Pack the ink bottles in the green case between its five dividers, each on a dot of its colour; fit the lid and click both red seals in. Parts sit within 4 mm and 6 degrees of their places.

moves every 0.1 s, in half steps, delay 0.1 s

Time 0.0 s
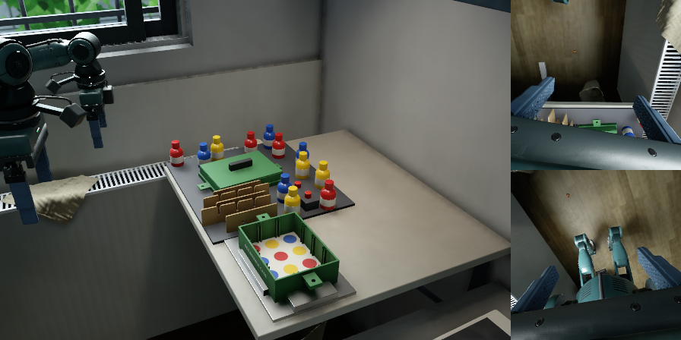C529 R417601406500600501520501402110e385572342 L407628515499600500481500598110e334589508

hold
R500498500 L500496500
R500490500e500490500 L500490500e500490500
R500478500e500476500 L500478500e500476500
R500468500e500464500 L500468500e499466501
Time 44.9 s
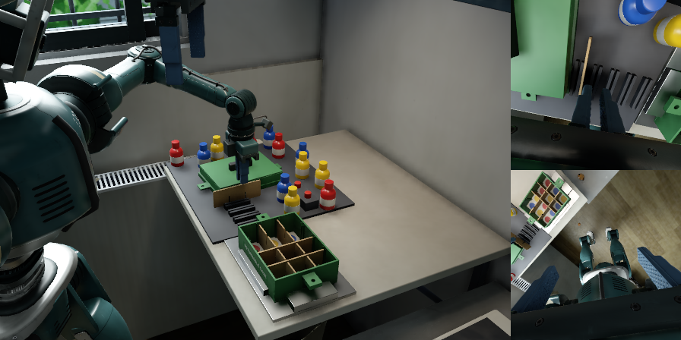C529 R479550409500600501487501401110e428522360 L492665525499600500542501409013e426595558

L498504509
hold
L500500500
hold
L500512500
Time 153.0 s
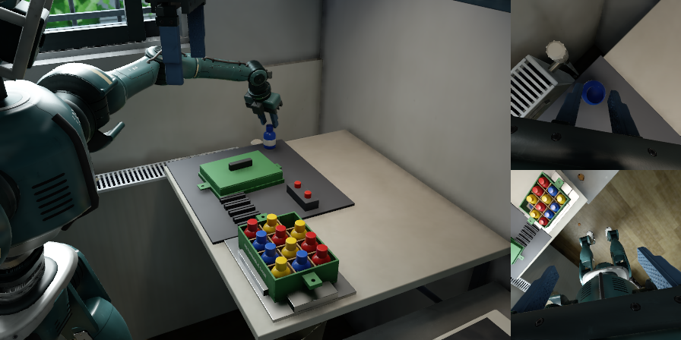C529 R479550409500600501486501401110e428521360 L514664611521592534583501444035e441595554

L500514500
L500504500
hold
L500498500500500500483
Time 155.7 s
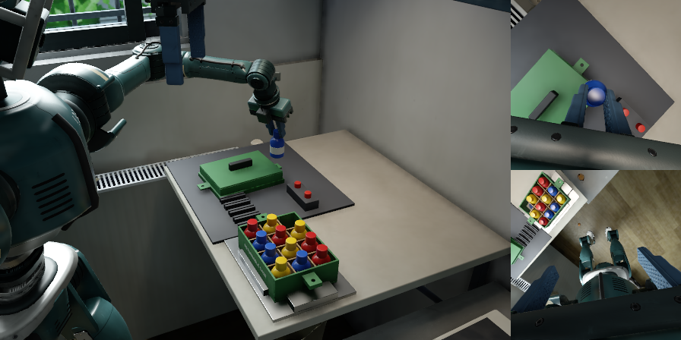C529 R479550409500600501487501401110e428521360 L519646549522591534583501444022e437591555

L508500391e549484482
L508500391
L507502395
L507502395
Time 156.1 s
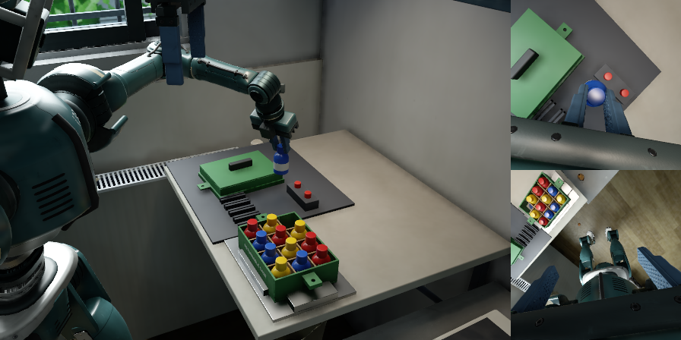C529 R479550409500600501486501401110e428521360 L520646526522591534583501444022e450589550

L508500396
L507502398
L507504401
L508506402e561492448
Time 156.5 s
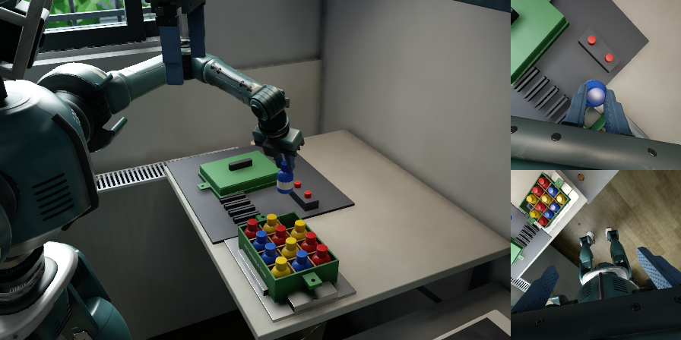C529 R479550409500600501486501401110e428521360 L522647503522591534583501444022e464587540

L507506409e558490442
L504510428
L503514452
L502510477499500499500
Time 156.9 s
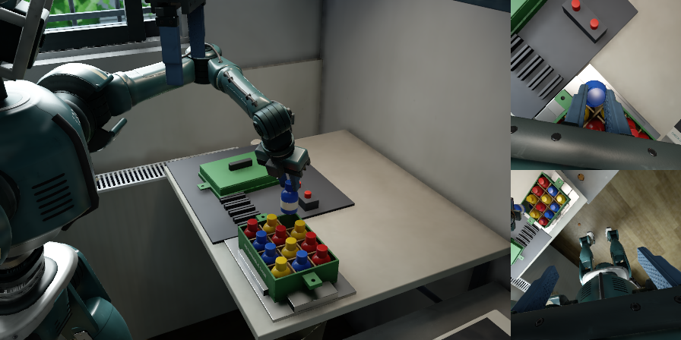C529 R479550409500600501486501401110e428521360 L523649484522591534583501444022e474587530

L500504492
hold
L500498500
hold
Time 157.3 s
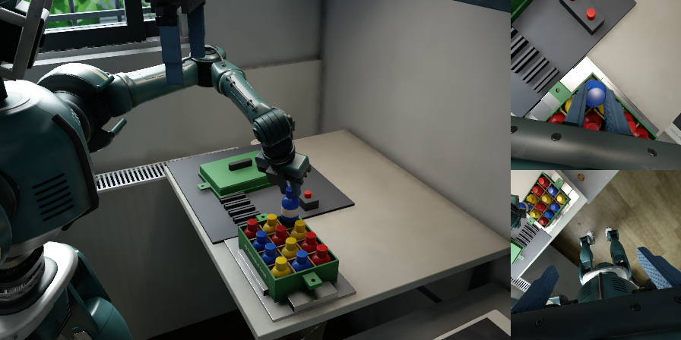C529 R479550409500600501486501401110e428521360 L523650483522591534583501444022e474587529

hold
hold
L500498503
hold
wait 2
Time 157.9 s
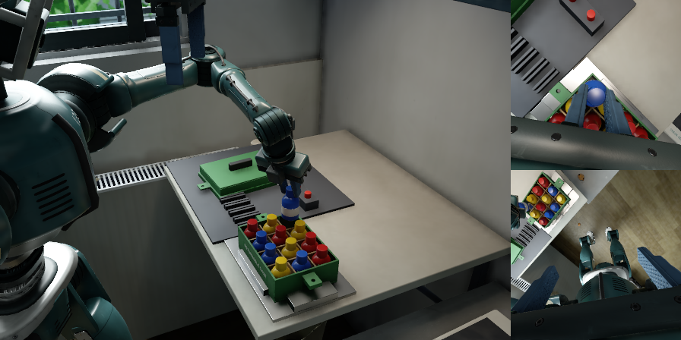C529 R479550409500600501486501401110e428521360 L523649484522591534583501444022e474587529

L501506499
L500514497
L499522499
L500526500
L500532500
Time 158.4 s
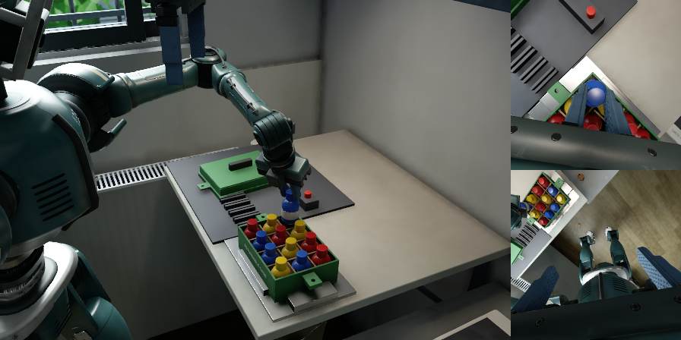C529 R479550409500600501486501401110e428521360 L523653483522591534583501444022e475589529

L500540500
L500544500
L500542500
L500532500
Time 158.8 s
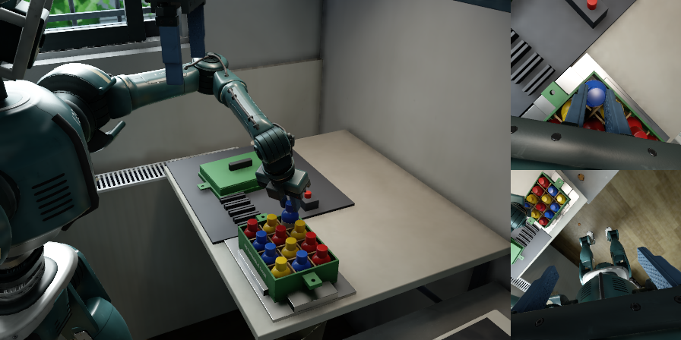C529 R479550409500600501486501401110e428521360 L523662483522591534583501444022e476593528

L499522499
L499512499
hold
hold
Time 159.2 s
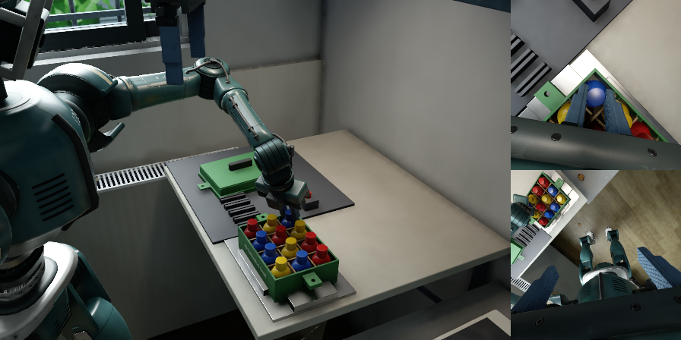C529 R479550409500600501486501401110e428521360 L523666483522591534583501444022e476594528

L501502501500500500511
hold
hold
L500500500
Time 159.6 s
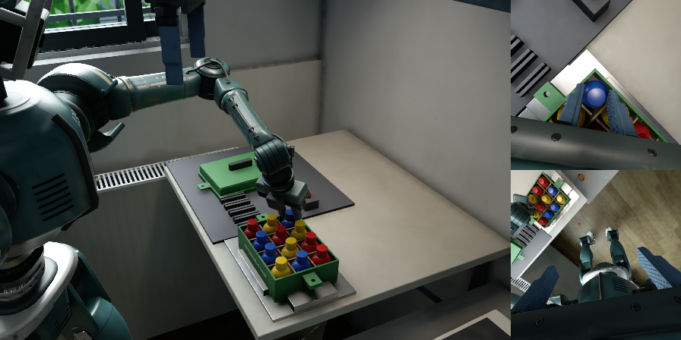C529 R479550409500600501486501401110e428521360 L523666483522591534583501444033e476594528

L499486501
L499466501e497480506
Re500496497 L491454519497504503500e481474523
L477456552493510507500e453478552
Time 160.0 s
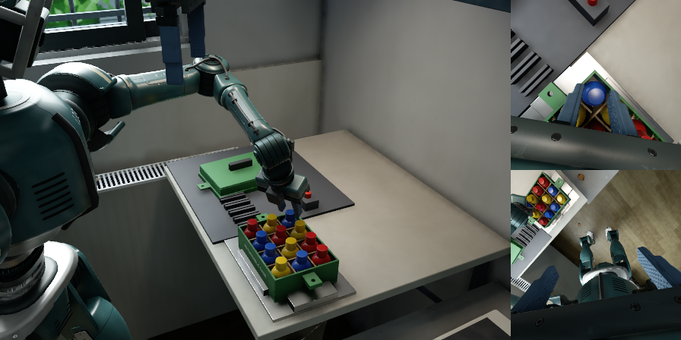C529 R479550409500600501486501401110e428521359 L522660485522592533582501443033e474591530

Re500506503 L465468579491514510500e426488576
L460480591491518510500
L460490594491518510500
L459496595489518512500
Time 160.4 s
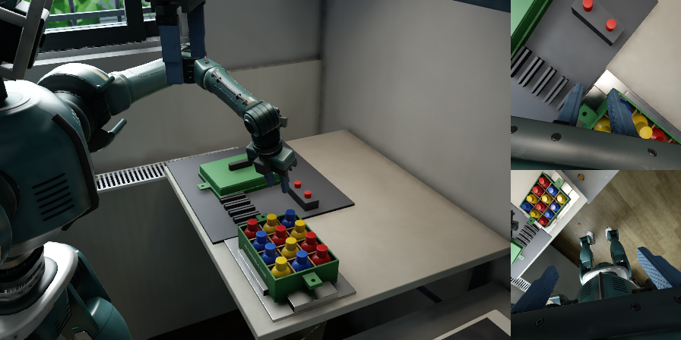C529 R479550409500600501487501401110e428521360 L514655504518595524575503433033e456590546

L458496597489518512500
L456500598491520513500
L456502598491520513500
L458504597489518512500
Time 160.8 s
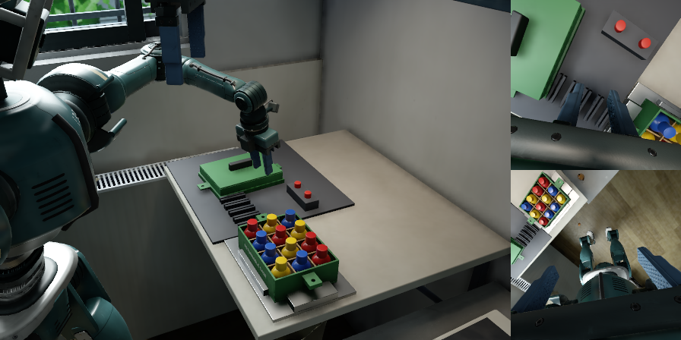C529 R479550409500600501486501401110e428521360 L504655528511599512563503422033e434592556

L459506595489518512500
L459508592491518513500
L462514589492518512500
L461522587491518510500
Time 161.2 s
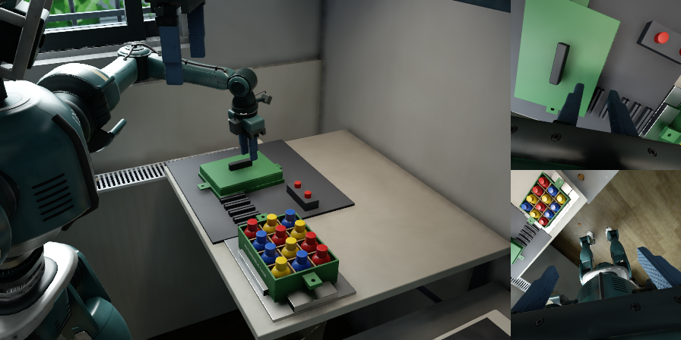C529 R479550409500600501486501401110e428521360 L496657546504600505553502415033e421594558

L468528571492514509500
L479534546497510506500
L490528523500506503500
L496514507
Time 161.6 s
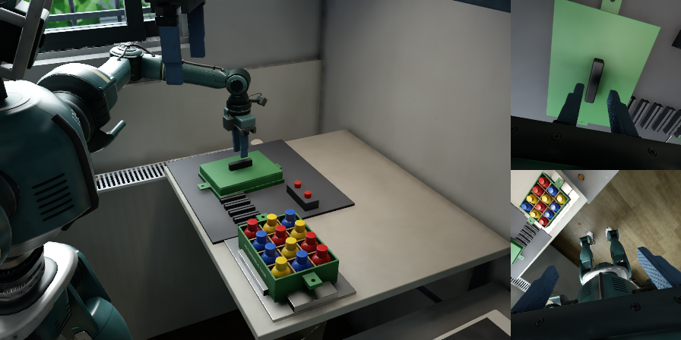C529 R479550409500600501486501401110e428521360 L491663557499600501546501411033e417594559

hold
hold
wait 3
L501500499
hold
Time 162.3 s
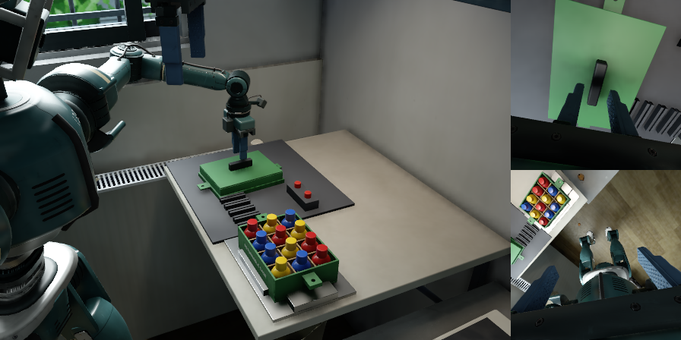C529 R479550409500600501486501401110e428521360 L491663557499600501546501411033e417594559

hold
hold
L500514500
L500526500500498500500
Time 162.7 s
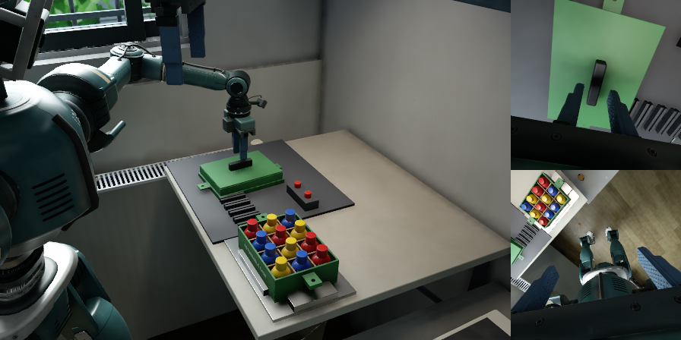C529 R479550409500600501486501401110e428521360 L491664557499600501546501411033e418594559

L499530501
L499530501
L500528500
L500524500
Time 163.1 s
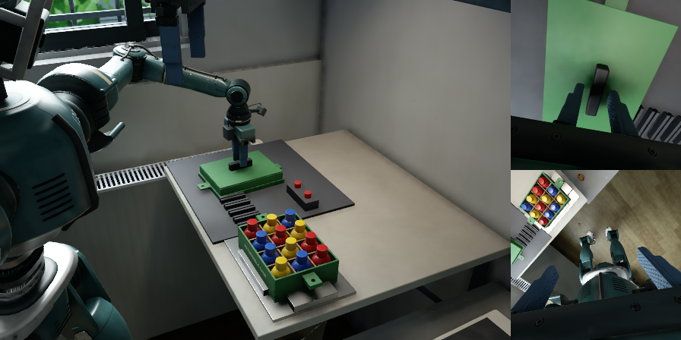C529 R479550409500600501486501401110e428521360 L491671557499600501547501412033e419594559

L500516500
hold
hold
L500498500500500500478
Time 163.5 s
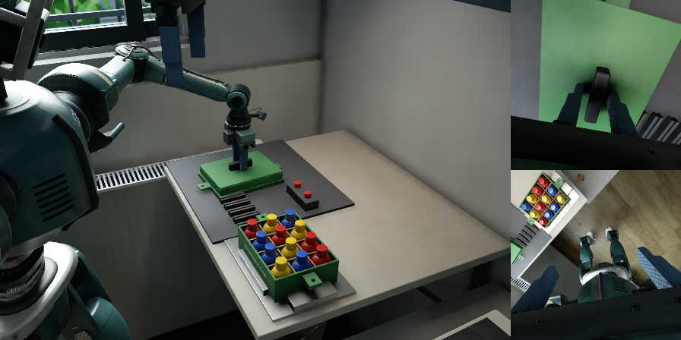C529 R479550409500600501486501401110e428521360 L491673557499600501547501412033e420594559

hold
hold
hold
hold
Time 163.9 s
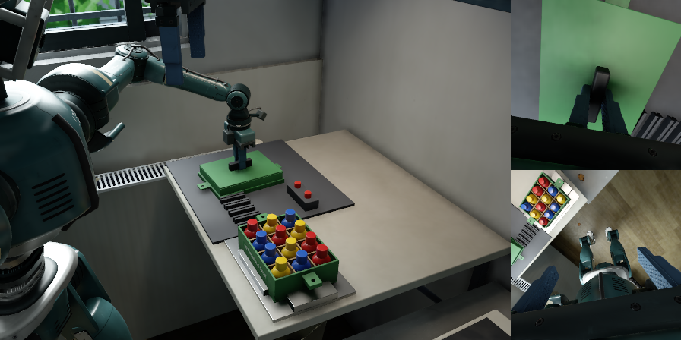C529 R479550409500600501486501401110e428521360 L491673557499600501547501412016e420594559

hold
L500496500500500500495
L500478500e493506499
L500456500e486508498
L500430500
L503412497500498500500
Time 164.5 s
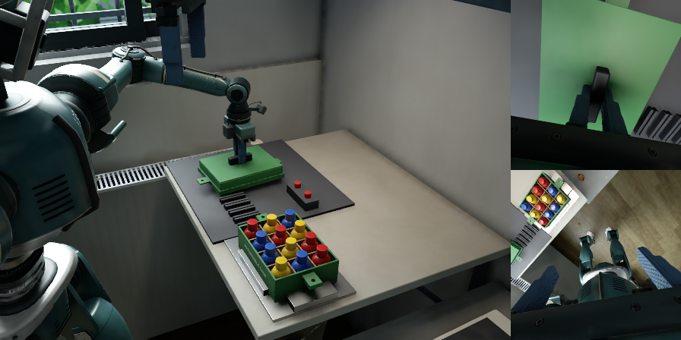C529 R479550409500600501487501401110e428522360 L491661557499600501547501412016e417595559

L505408486500492500500
L510412468500486500500
L516426447499478501500
L521440430499470501500
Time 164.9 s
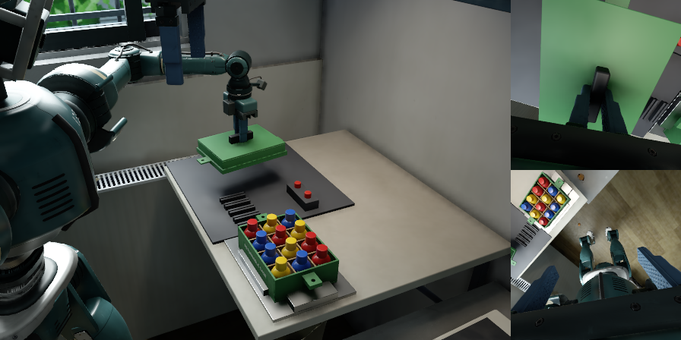C529 R479550409500600501486501401110e428522360 L494644548499600500559501419016e419594559

L522456423500466500500
L525468420500466500500
L523478418500464500500
L523486418499464499500
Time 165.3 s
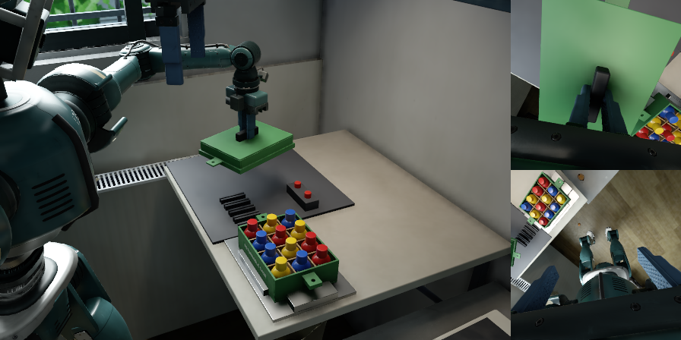C529 R479550409500600501486501401110e428522360 L498638533499600501576501435016e428592557

L525490420499464499500
L525492420500464500500e553484483
L525494420500464500500e556480481
L523496418499464499500
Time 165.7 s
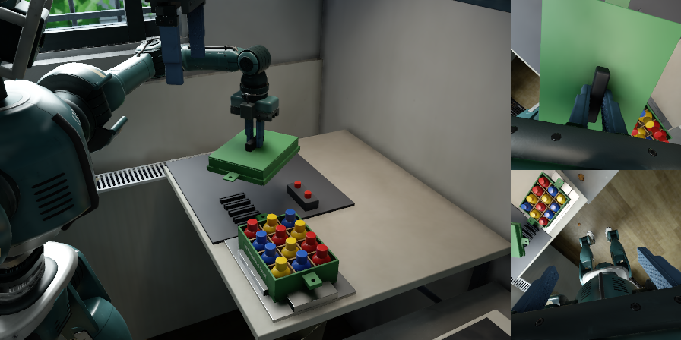C529 R479550409500600501486501401110e428521360 L504636513500600501592501461016e440589554

L522498420500464500500
L523500421500464500500
L525500420499464499500
L523498418497464500500
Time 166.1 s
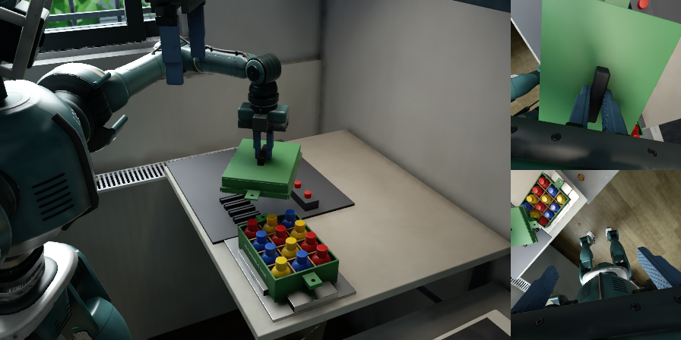C529 R479550409500600501486501401110e428521360 L509636497500600501599500484016e453586548

L522498420499464501500e560484458
L525500420500464500500e559482453
L525502420501464499500e556486451
L522506420500464500500e553490448
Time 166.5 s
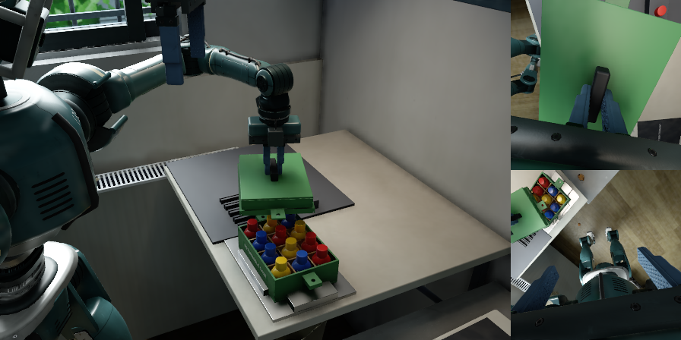C529 R479550409500600501486501401110e428521360 L514636479500600501599500512016e467583537

L522520423499464499500
L522536425499466499500
L519558441500474500500
L512572460500482500500
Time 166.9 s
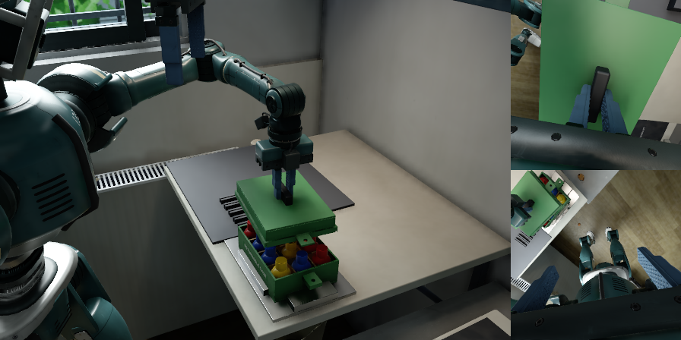C529 R479550409500600501486501401110e428521360 L518647463499600501593500537016e477585526

L505566480
L501548493499496499500
L500524500
L500506500500500500500
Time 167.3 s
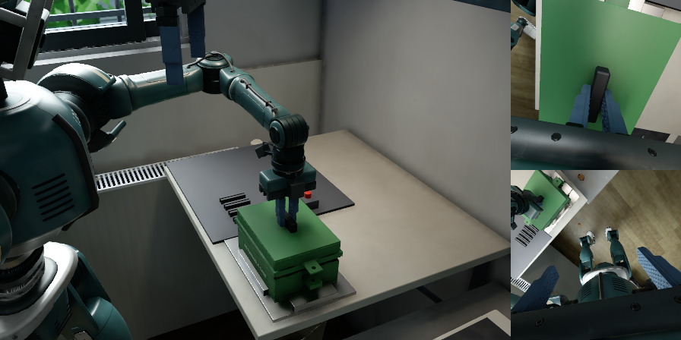C529 R479550409500600501487501401110e428521360 L519656461500600500592500540016e479590523

hold
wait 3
L499498501
hold
hold
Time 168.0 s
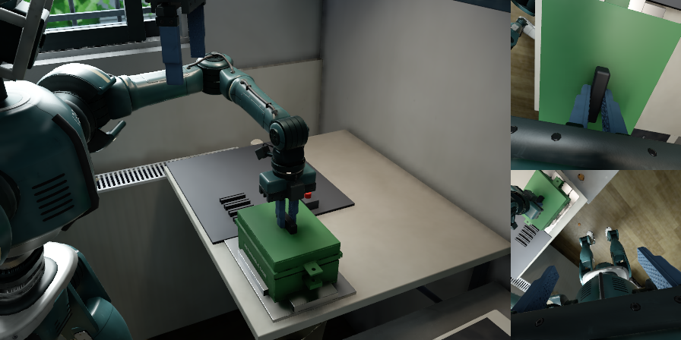C529 R479550409500600501486501401110e428521360 L519656461500600500592500540016e479590524

hold
L500500500
L500506497
L500510497
L500510500501500501500e504496493
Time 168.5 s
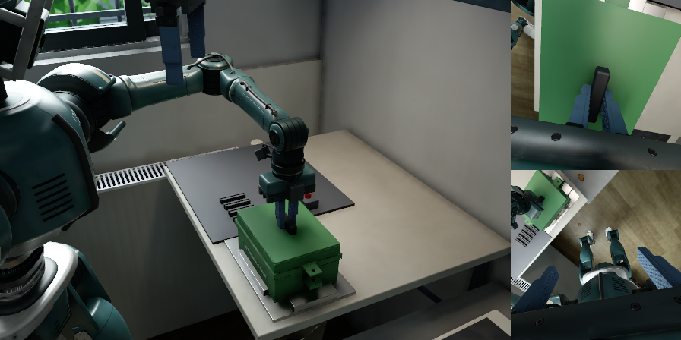C529 R479550409500600501486501401110e428521360 L519657461500600500592500540016e479590523

Re500500500 L500508500
L500508500
L500508500
L499510499
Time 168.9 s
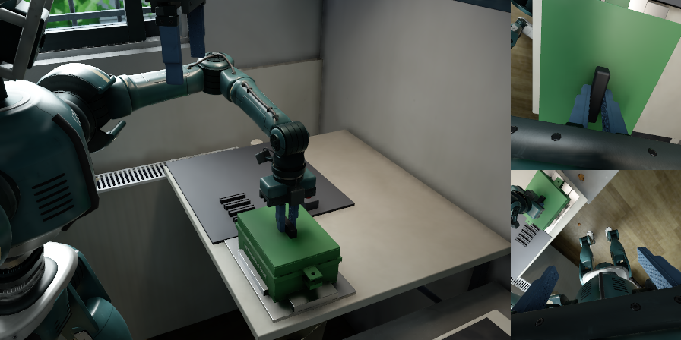C529 R479550409500600501486501401110e428521360 L519659461499600501592500540016e479590522

L500510500
L500510500
L500512500
L500500500
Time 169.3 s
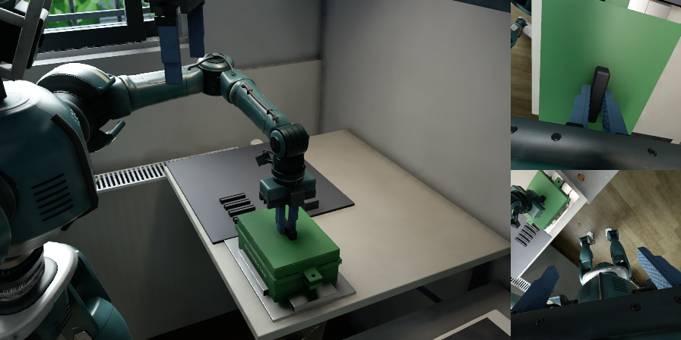C529 R479550409500600501486501401110e428521360 L519660460499600501592500540016e479590522

hold
hold
hold
hold
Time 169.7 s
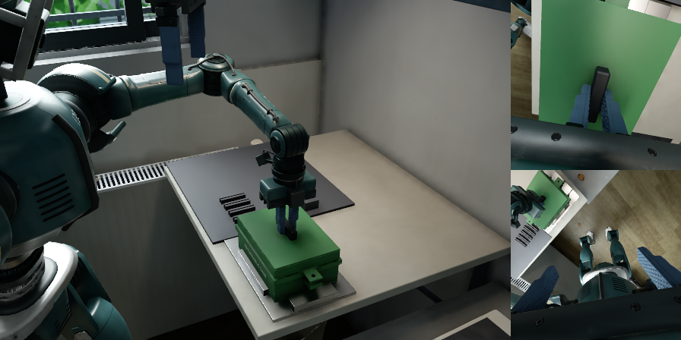C529 R479550409500600501486501401110e428521360 L519660460499600501592500540016e479590522

hold
L499500501500500500511
hold
L500500500
hold
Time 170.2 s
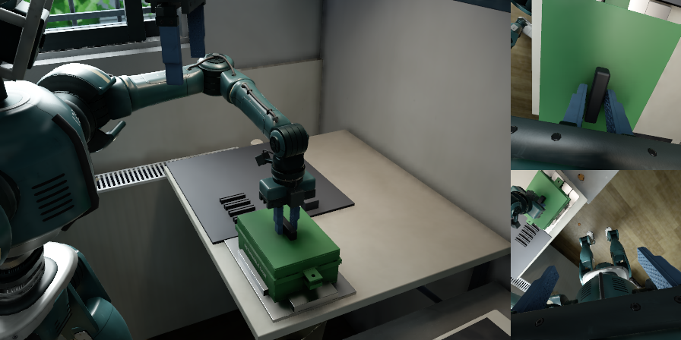C529 R479550409500600501486501401110e428521360 L519660461499600500592500540027e479590523

L500494500
L500478500
L503462508500500500504
L510458536500498500500
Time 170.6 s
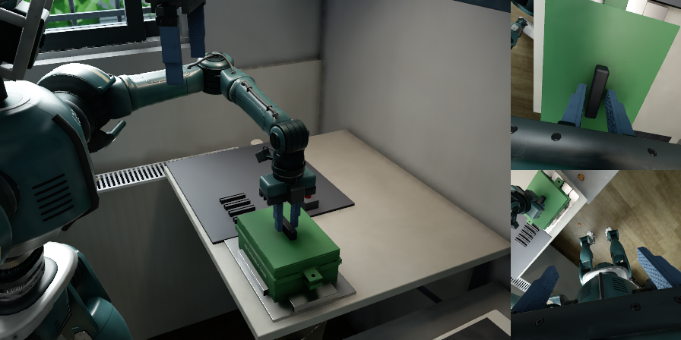C529 R479550409500600501486501401110e428521360 L519655461499600501592500540028e479588523

L520464564
L525478582500498500500
L527488589e468492538
L527494592500498500500
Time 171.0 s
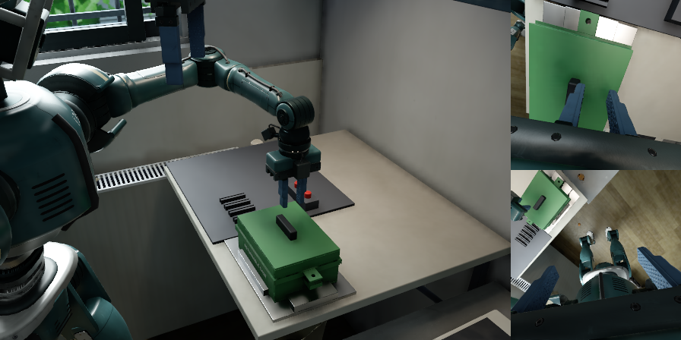C529 R479550409500600501486501401110e428522360 L525649480499600500591500541031e473587531

L528498594
L528502594500498500500
L528504594
L527510592503498500500
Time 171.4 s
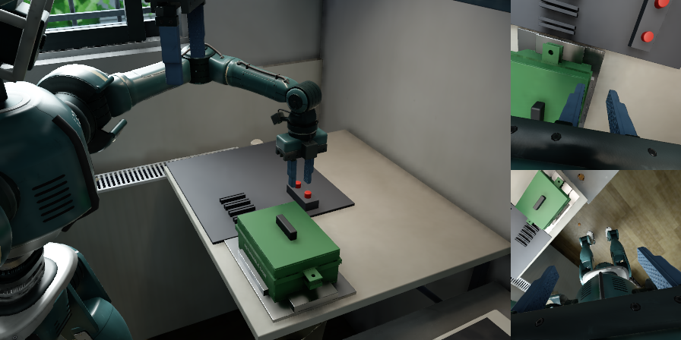C529 R479550409500600501487501401110e428522360 L530650498499600500591501542031e467588538

L528520588503498500500e488504510
L526532581500498500500
L522544571
L515560555501498499500
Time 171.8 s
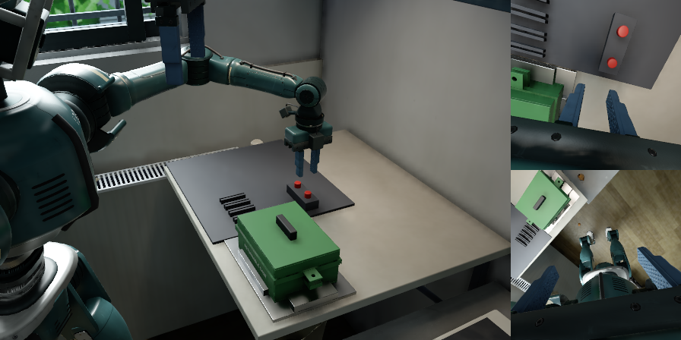C529 R479550409500600501486501401110e428522360 L536658518499600500590501544031e465591539

L512566538
L507556520
L502538507
L501518501
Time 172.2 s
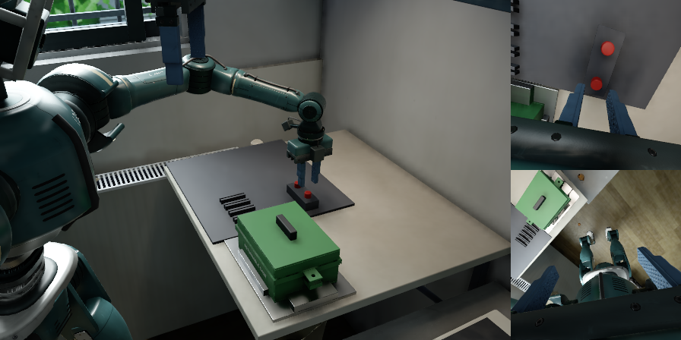C529 R479550409500600501486501401110e428522360 L537668522499600501590500544031e466595538

hold
hold
L500514500
L500530500
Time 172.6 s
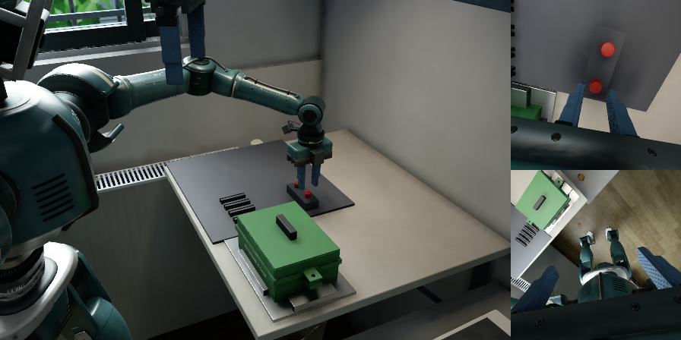C529 R479550409500600501486501401110e428522360 L537670522500600501590500544031e467596538

L500536500
L500530500
L499516499e503498497
L500504500
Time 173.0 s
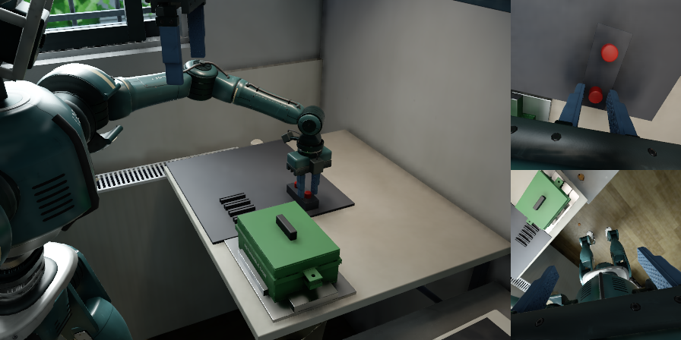C529 R479550409500600501487501401110e428521360 L537676522499600501590500544031e467598537

hold
L500502500500500500469
hold
hold
